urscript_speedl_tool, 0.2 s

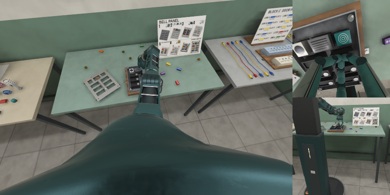R -15 668 592, 0 100 1, 82 0 -57, 0, tips 0 -7 150, 7 4 151, -6 3 150. Base. Head -7 62. Camera 1572, 0 88 47, 100 0 0

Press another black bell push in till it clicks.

speedl(in_tool([-0.001, 0.000, -0.006, 0.00, 0.00, 0.00]), a=5)
rq_move(255)
set_thumb([0.000, 0.002, 0.007])
set_index([-0.008, -0.006, -0.001])
set_middle([0.010, -0.006, 0.002])
set_base([0.000, 0.000, 0.00])
set_head([0.00, 0.00])
